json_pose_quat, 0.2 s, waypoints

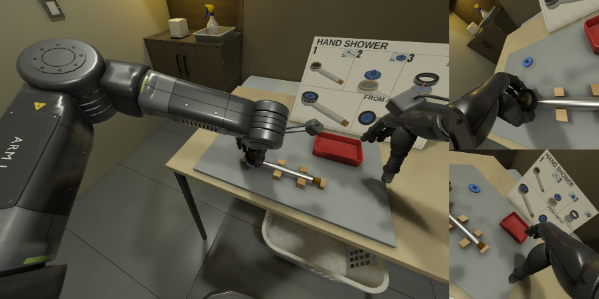R 490 -233 140, 0 0 -100, 100 0 0, 96, tips 15 -12 123, 21 106 124, 4 106 125, -13 107 122, -28 104 102. L 521 27 48, 0 -1 -100, -96 -28 0, 52, tips 16 -14 124, 21 -82 125, 4 -82 125, -12 -76 122, -28 -78 109. Base. Camera 172 19 429, 67 20 -71, 23 -97 -5
{"right": {"position": [0.490, -0.233, 0.140], "rotation": [0.001, -0.708, -0.707, 0.001], "gripper": 0.096, "thumb": [0.015, -0.012, 0.123], "index": [0.021, 0.106, 0.124], "middle": [0.004, 0.106, 0.125], "ring": [-0.013, 0.107, 0.122], "little": [-0.028, 0.104, 0.102]}, "left": {"position": [0.521, 0.027, 0.048], "rotation": [0.002, 0.799, -0.601, 0.002], "gripper": 0.052, "thumb": [0.016, -0.014, 0.124], "index": [0.021, -0.082, 0.125], "middle": [0.004, -0.082, 0.125], "ring": [-0.012, -0.076, 0.122], "little": [-0.028, -0.078, 0.109]}, "base": [0.000, 0.000, 0.000]}

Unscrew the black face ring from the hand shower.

{"right": {"position": [0.491, -0.233, 0.139], "rotation": [0.000, -0.707, -0.707, 0.001]}, "left": {"position": [0.521, 0.028, 0.047], "rotation": [0.001, 0.982, -0.188, -0.002], "gripper": 0.038, "thumb": [0.017, -0.038, 0.119], "index": [0.020, -0.066, 0.123], "middle": [0.005, -0.073, 0.124]}, "base": [-0.001, 0.000, 0.000]}
